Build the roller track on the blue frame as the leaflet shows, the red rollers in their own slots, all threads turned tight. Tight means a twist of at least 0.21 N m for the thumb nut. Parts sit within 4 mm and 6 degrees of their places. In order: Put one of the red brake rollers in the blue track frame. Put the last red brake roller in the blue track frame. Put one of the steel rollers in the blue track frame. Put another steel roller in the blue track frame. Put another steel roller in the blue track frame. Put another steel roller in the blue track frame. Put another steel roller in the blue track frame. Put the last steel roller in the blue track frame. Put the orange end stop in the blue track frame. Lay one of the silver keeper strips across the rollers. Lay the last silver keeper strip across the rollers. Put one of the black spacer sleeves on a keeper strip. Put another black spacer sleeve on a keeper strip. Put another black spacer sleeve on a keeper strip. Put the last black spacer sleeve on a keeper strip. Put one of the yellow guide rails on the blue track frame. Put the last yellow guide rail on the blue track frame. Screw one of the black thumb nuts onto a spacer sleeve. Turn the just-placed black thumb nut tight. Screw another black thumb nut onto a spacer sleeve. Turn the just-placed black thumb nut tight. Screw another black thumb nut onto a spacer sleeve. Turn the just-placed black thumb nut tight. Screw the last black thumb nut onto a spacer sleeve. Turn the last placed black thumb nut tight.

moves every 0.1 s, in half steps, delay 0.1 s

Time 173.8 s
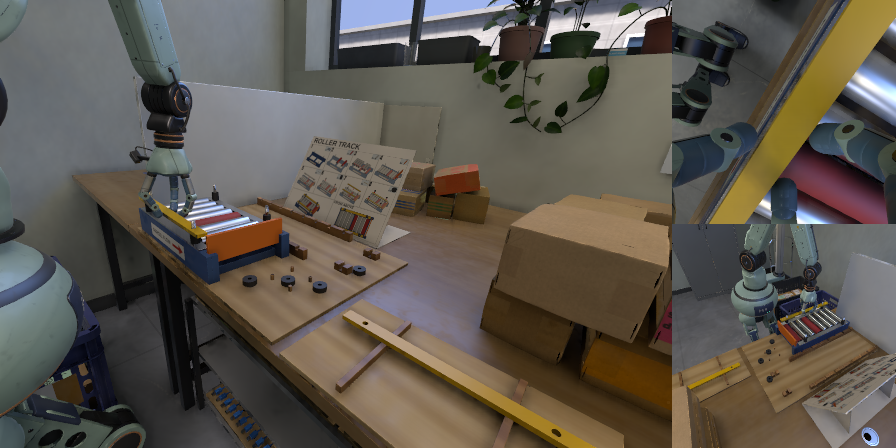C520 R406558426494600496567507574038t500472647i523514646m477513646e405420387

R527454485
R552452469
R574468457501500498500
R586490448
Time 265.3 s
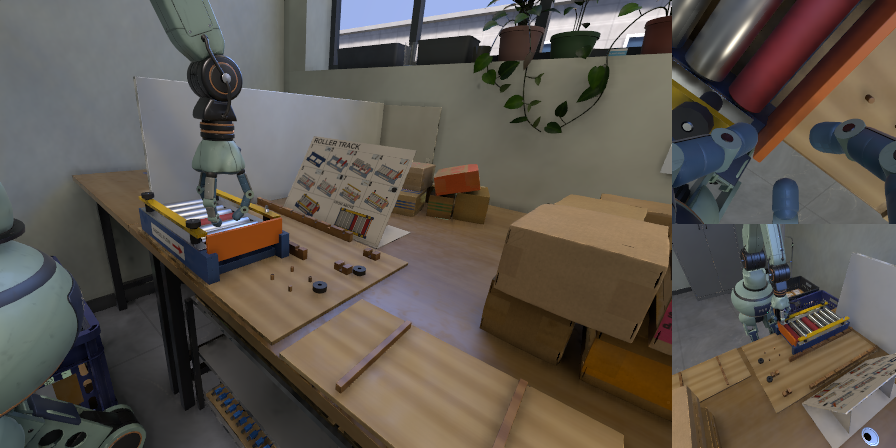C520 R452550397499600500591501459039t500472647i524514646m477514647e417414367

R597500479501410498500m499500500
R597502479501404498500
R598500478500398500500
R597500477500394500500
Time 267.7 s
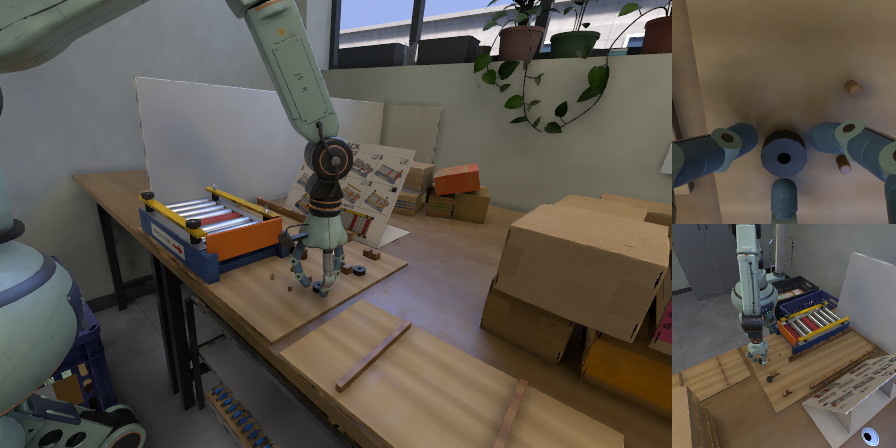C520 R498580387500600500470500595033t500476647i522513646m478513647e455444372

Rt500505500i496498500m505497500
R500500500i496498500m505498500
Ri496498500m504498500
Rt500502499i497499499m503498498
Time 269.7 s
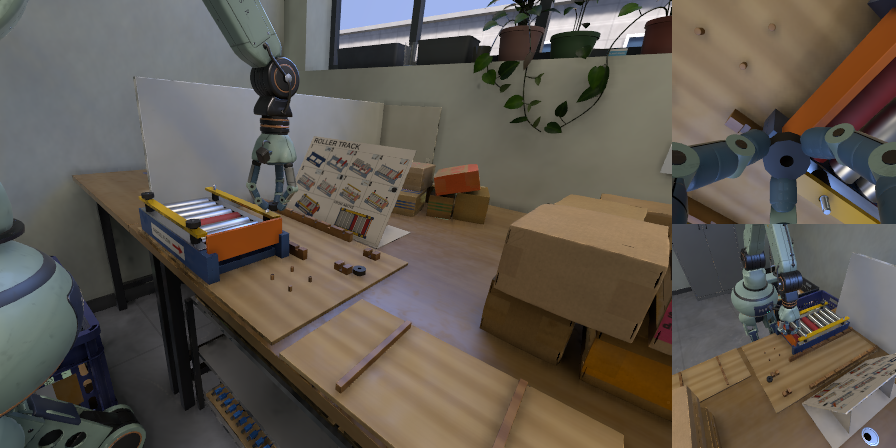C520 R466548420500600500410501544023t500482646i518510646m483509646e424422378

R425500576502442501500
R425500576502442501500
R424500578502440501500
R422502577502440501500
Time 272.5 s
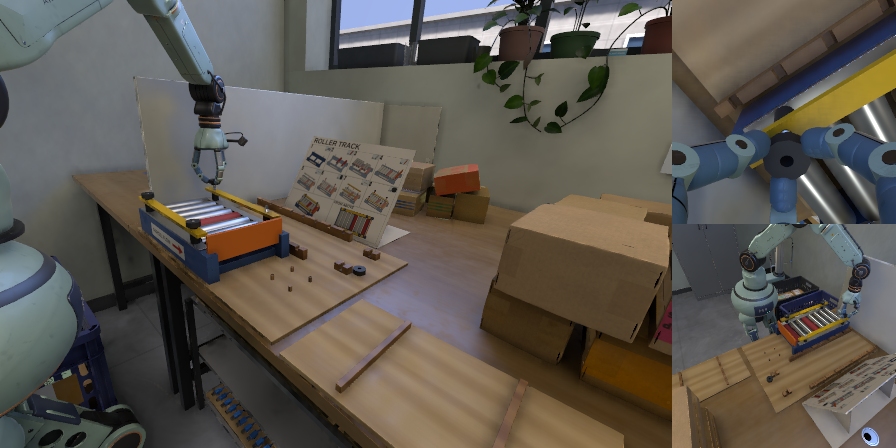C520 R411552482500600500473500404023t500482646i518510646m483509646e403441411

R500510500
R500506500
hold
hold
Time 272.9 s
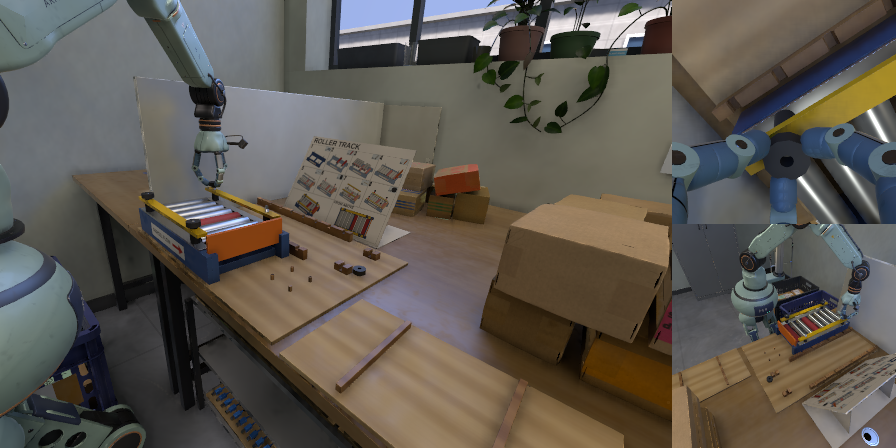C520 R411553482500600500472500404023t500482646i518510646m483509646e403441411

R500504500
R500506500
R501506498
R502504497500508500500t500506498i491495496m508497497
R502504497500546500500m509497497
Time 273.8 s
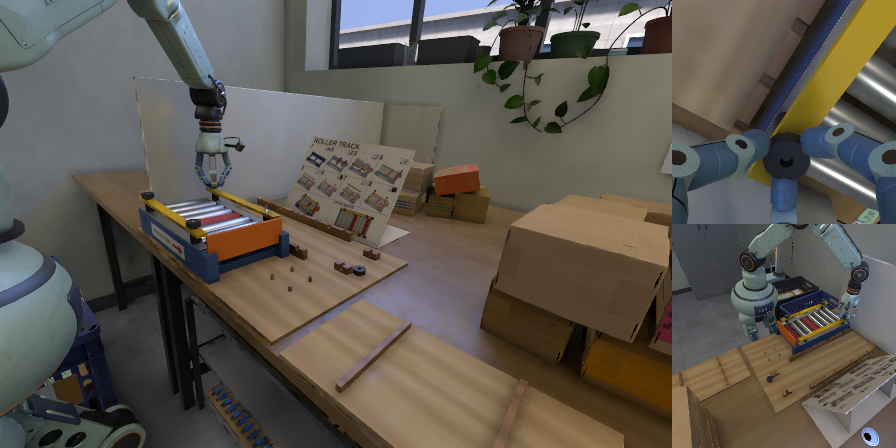C520 R411554482500600501420500440023t500481646i518510646m483510646e403442411

R500504497498612499500
R500504497500612500500
R498504499500612500500
R498504499500614500500
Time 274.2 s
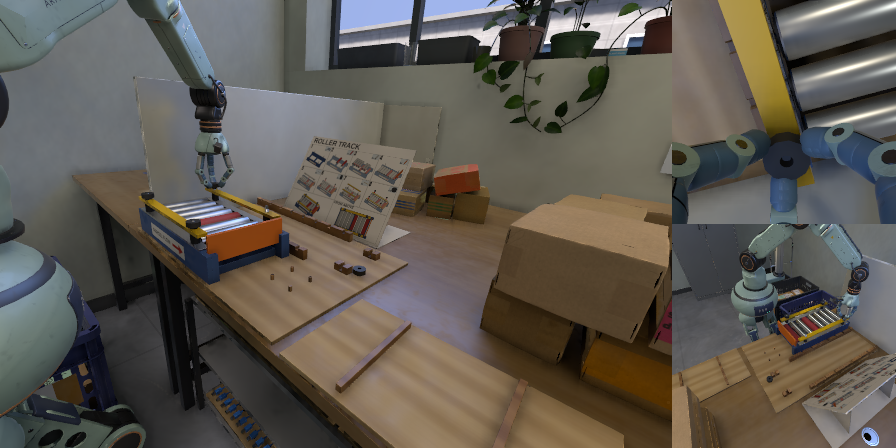C520 R411554482500600501402500519023t500482646i518510646m483510646e403442411

R497504500498612499500
R497504500498614499500
R497504500500614500500
R497504500501612498500
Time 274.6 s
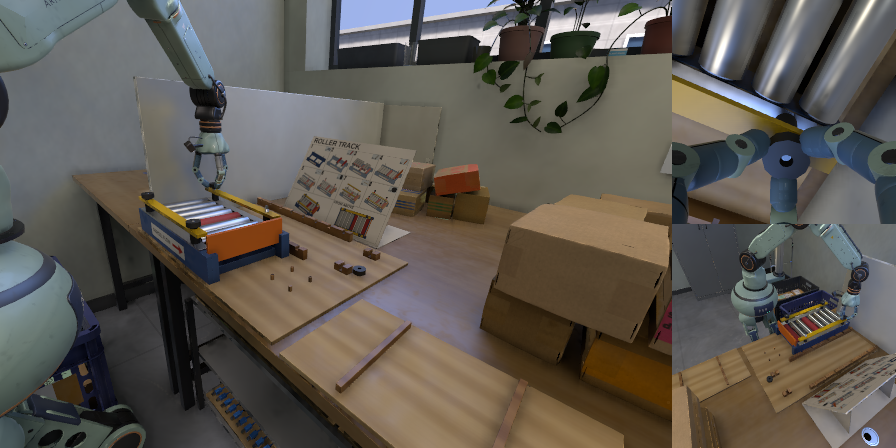C520 R411554482500600500449500586023t500481646i518509646m483509646e403442411

R499504502501612498500
R499504502500612500500
R499504502500614500500
R500504503501612498500
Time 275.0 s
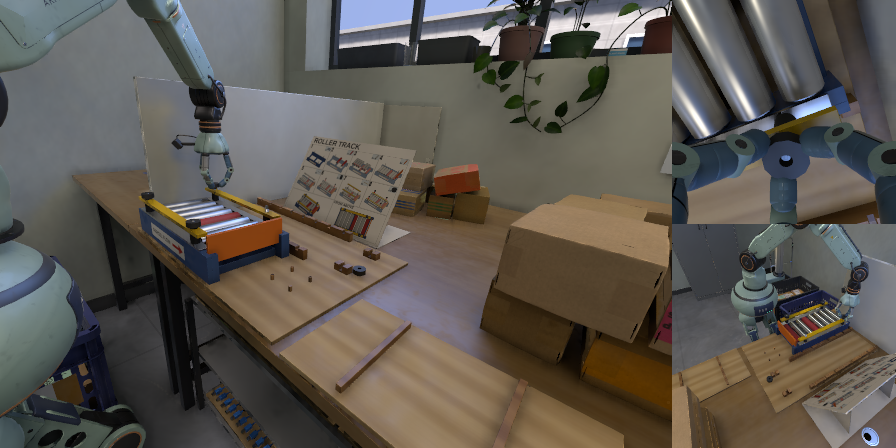C520 R411555481500600500529500596023t500481646i518509646m483509646e403442411

R500504503501614498500
R500504503500614500500i487495494m511495495
R500504503500614500500
R500504503500614497500
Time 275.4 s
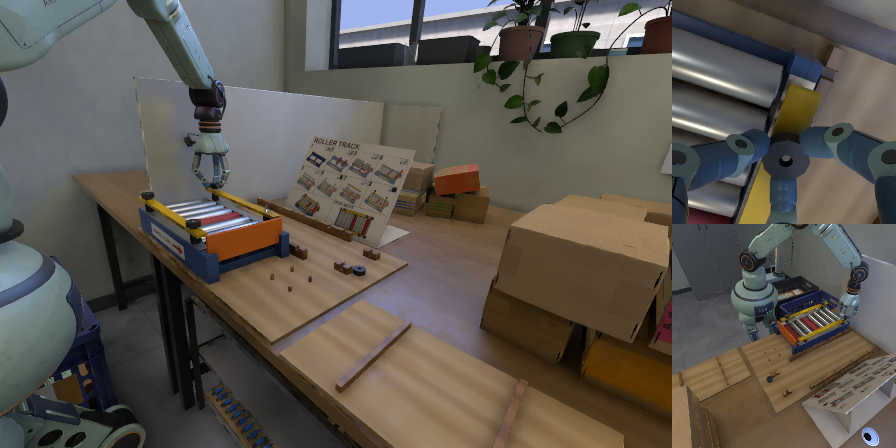C520 R411555481500600500586500551023t500481646i518509645m483509646e403442411

R502504501500614497500
R502504501501612498500
R502504501501612498500
R503504500498614499500
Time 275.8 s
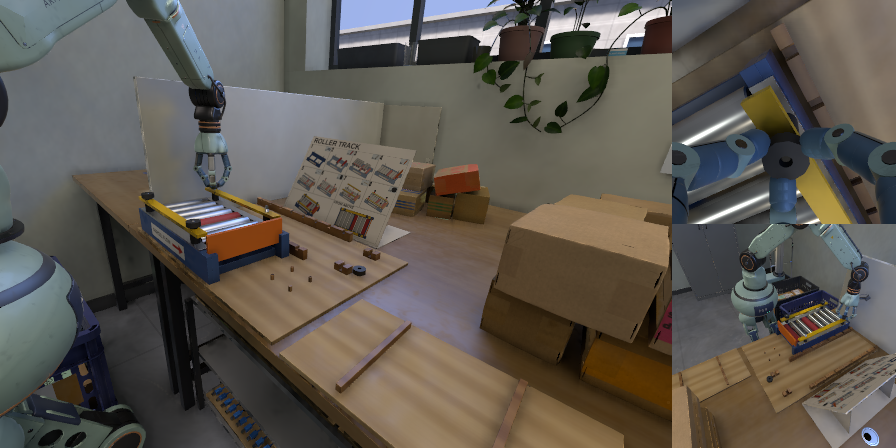C520 R410555482500600501592500461023t500481646i518510645m483509646e403442411

R503504500498614499500
R503504500498614499500
R503504500501606498500t500508496i491496496m509496496
R501504498501568498500t500503499i497498499m503499499
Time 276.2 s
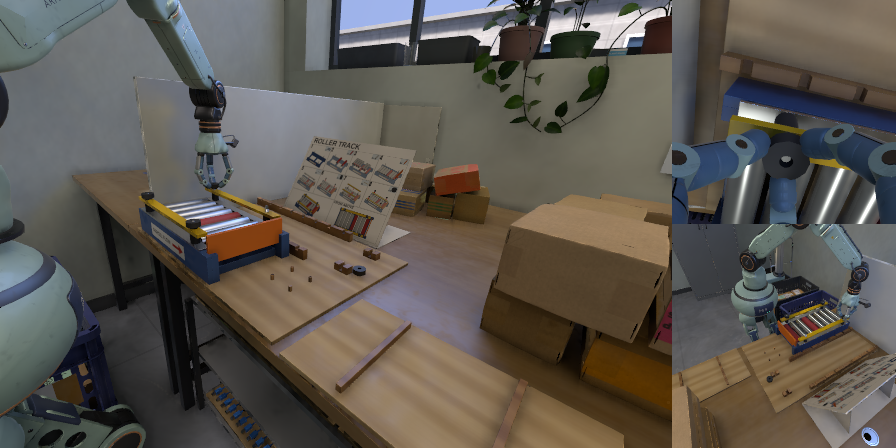C520 R411555482500600500532500405023t500481646i518510645m483509646e403442411

R501504498498526499500t500499500i501500500m499500500
Rt500496500i503501500m497501500
Rt500496500i503502500m497502500
Rt500497500i503502500
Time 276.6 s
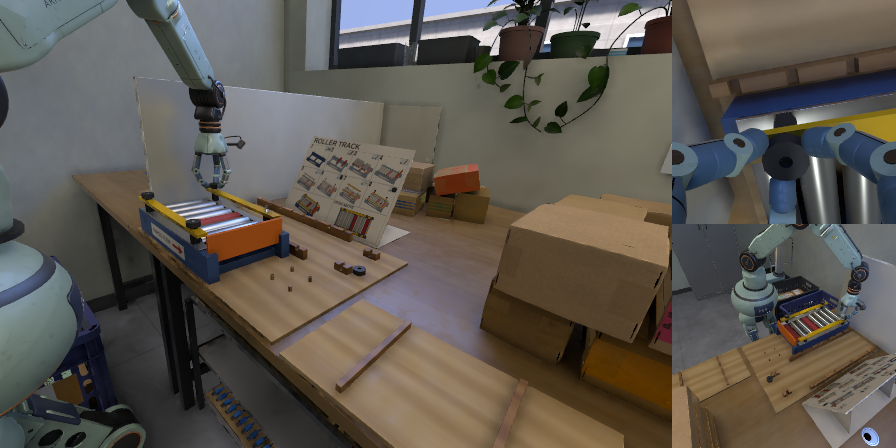C520 R411555482500600500513500401028t500479646i519511646m480510646e403442412

Rt500497500i500501500
R500500500500492500500i500500501m499501500
R500500500500450500500t500498500i501500500m499501500
R500500500499406502500i501501500
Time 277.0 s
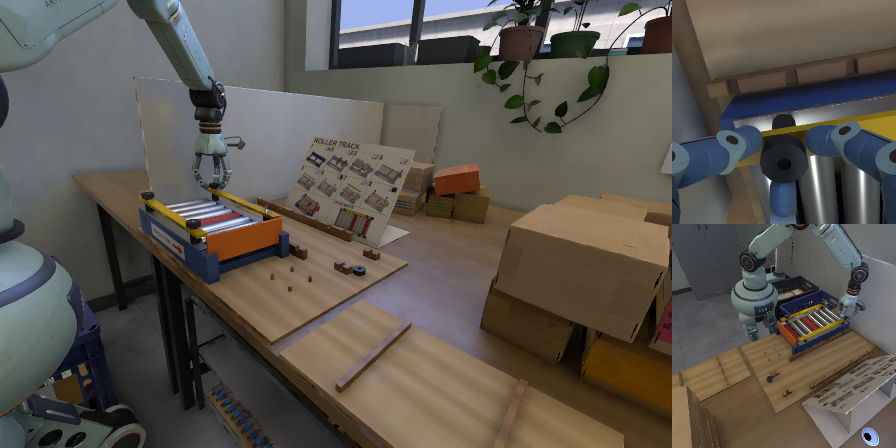C520 R411555482500600500519500402033t500475646i521512646m479512646e403442412

R500498500500384503500i501501500m499501500
R500500500500380503500
R500500500500380500500i501500501
R500500500500382500500
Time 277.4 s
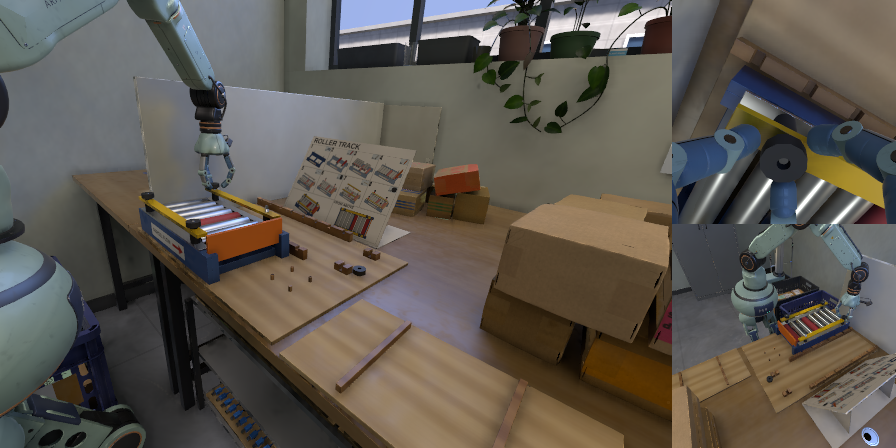C520 R411555482500600500587500451035t500474646i522513646m478513646e403442412

R500498500500382503500
R501500498499382502500
R501500498500382500500
R500500500499382502500
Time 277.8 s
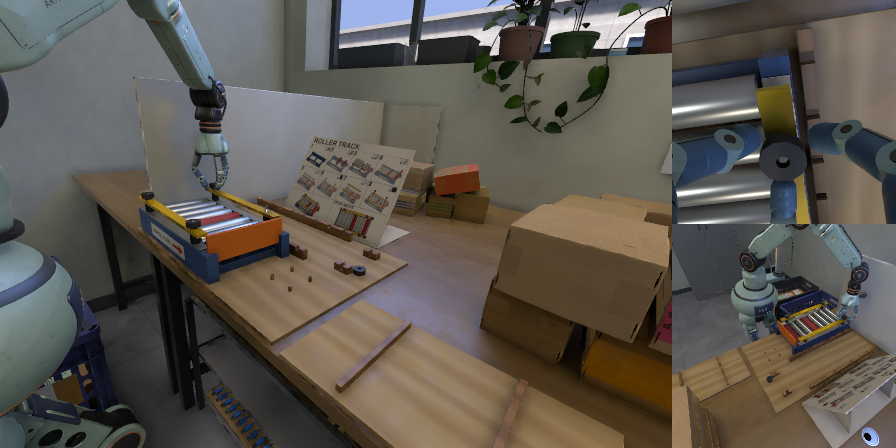C520 R411555482500600500593500537036t500474646i523513647m478513646e403442411

R499500502499380502500
R500500500500378503500
R500500500500380503500
R500498500500382500500
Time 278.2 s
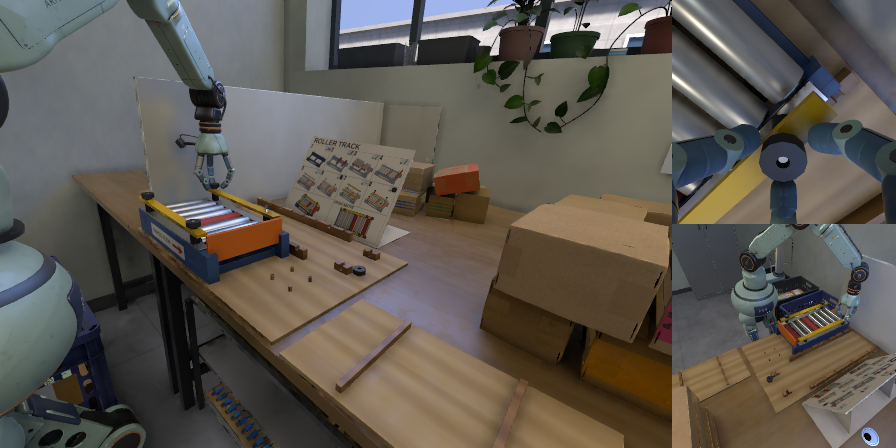C520 R411555482500600500528500596036t500474646i523513647m477513646e403442411

R500500500500382500500
R500500500499382502500
R500500500499382502500
R500500500500380500500
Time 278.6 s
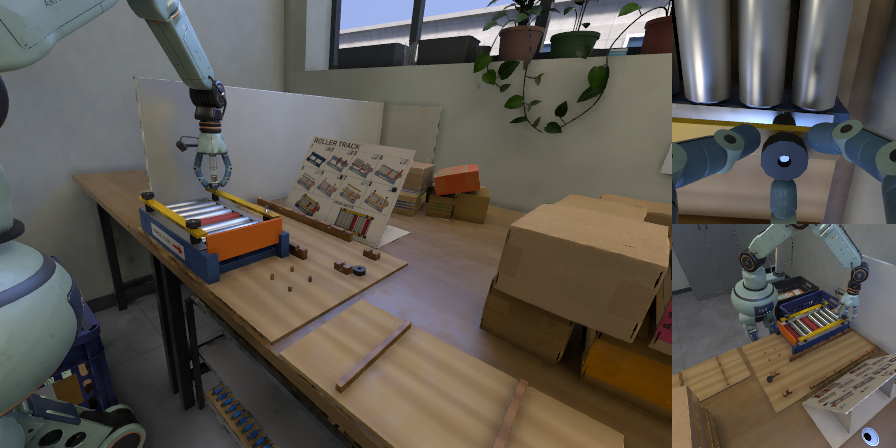C520 R411555482500600500443500582036t500474646i523513647m477513646e403442412

R500500500502380501500
R500498500499380502500
R500498500499380502500
R500500500502380501500
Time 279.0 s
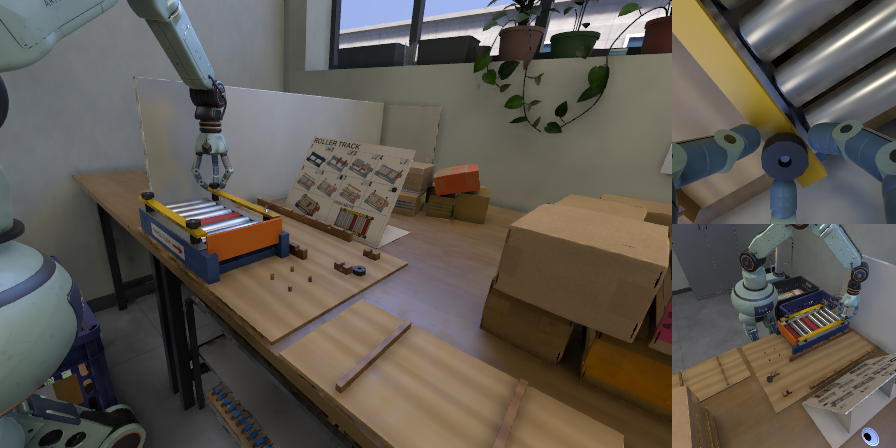C520 R411554482500600500400500507036t500474646i523513647m477513646e403442412

R500500500502382501500
R500500500500382500500t500504501i495498500m504498501
R500500500500380500500
R500500500500390500500t500505500i495497500m504498500
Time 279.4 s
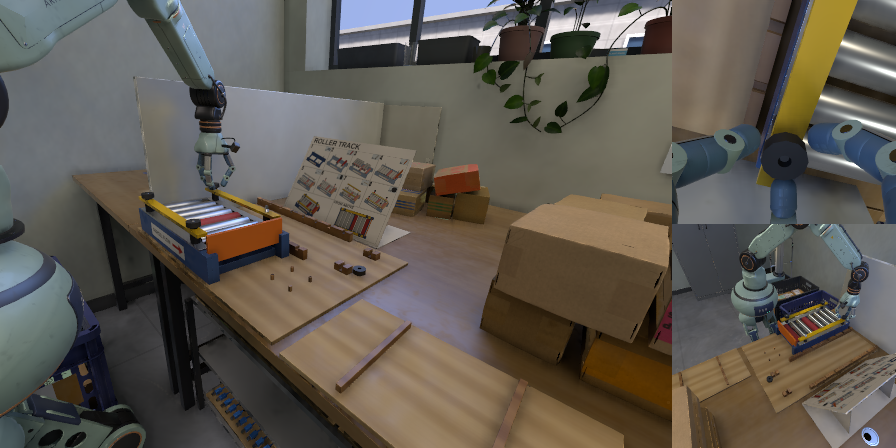C520 R411555482500600500432500426032t500476647i521512647m479512647e403442411

R500500500500432500500t500502499i498498499
R500500500500486500500t500505498i494496497m507496497
R500500500500548500500t500508496i489493494m512494494
R500500500500596500500t500508497i491494495m510494495
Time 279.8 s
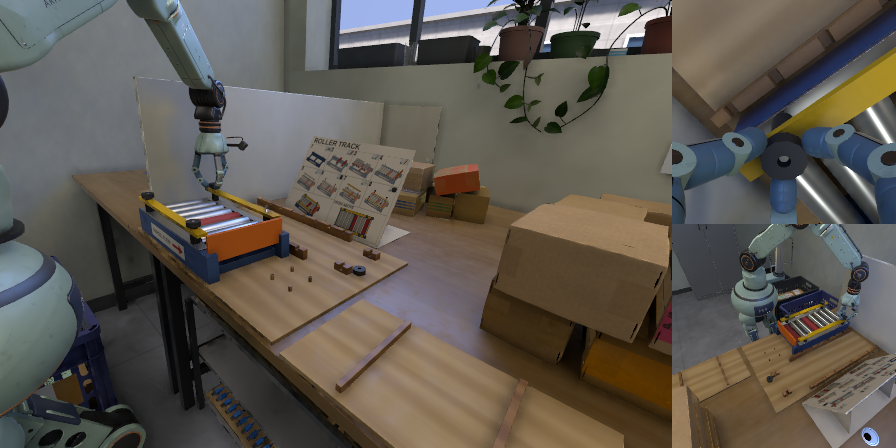C520 R411555482500600500461500408025t500480646i518510646m482511647e403442411

R500498500500616500500i490495495
R500498500500618500500t500508497i489494495m510492495
R500498500500618497500t500509496i487494494m511491494
R500498500500620497500t500510496
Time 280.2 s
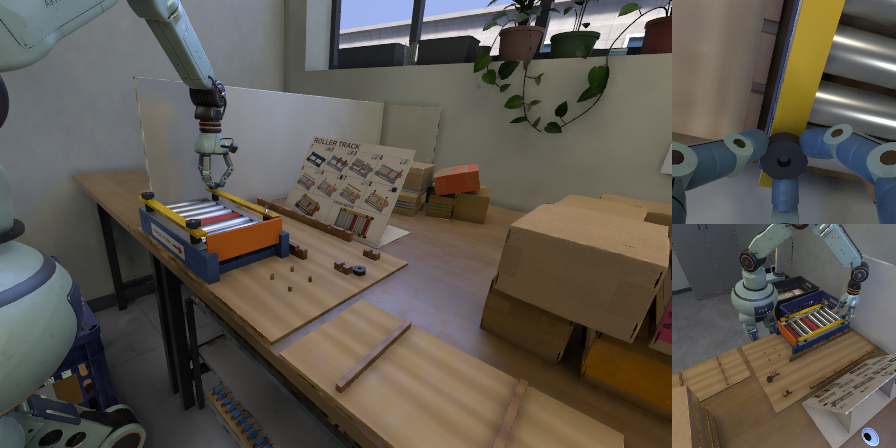C520 R411555482500600500405500469024t500481646i517510646m483511646e403442411

R500498500500620500500i487493494
R502498501500620500500
R502498501501618498500
R500498500501618498500
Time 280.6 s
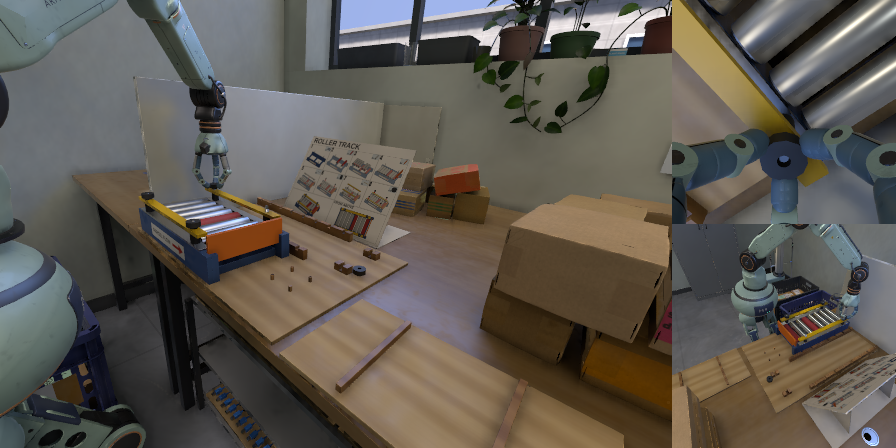C520 R411555482500600500416500555023t500481646i517510646m483511646e403442411

R500498500500620500500
R500500500500620500500
R500500500498618499500
R500498500498618499500
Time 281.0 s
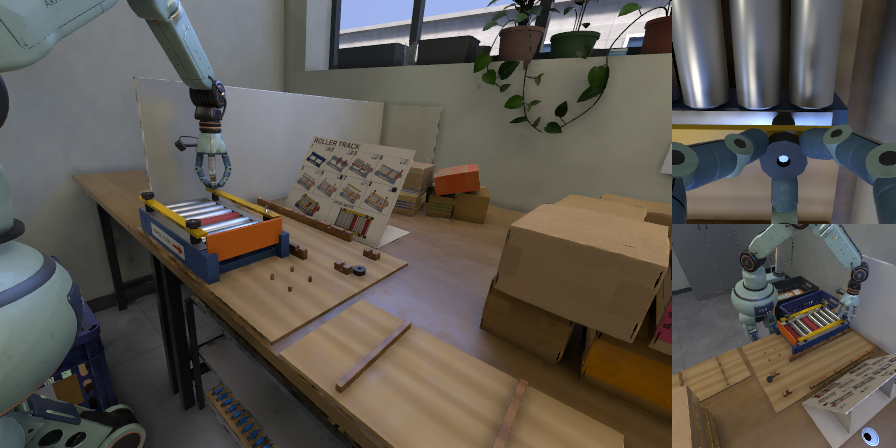C520 R411555482500600500490500600023t500480646i517510646m483510646e403442412

R500498500501620498500
R500498500501620498500
R501498498501618498500
R501500498500618500500
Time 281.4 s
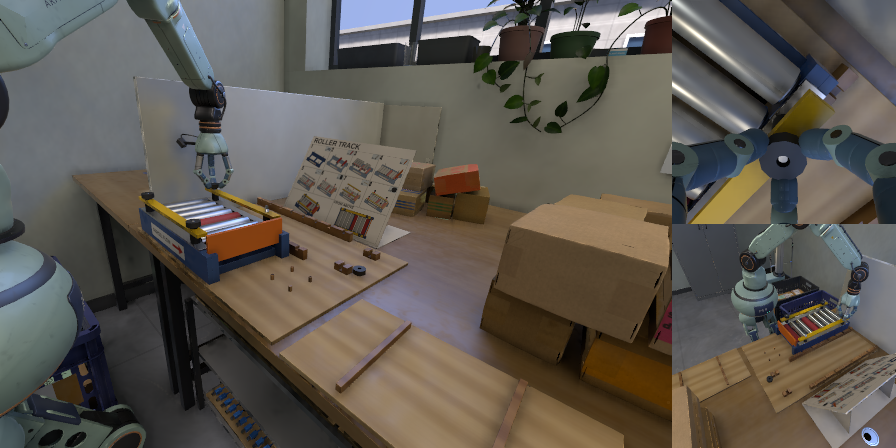C520 R411555482500600500572500570023t500480646i517510646m483510646e403442411

R500500500500618500500
R500498500498618499500i488494494m511490494
R500498500500620497500
R500500500500620497500
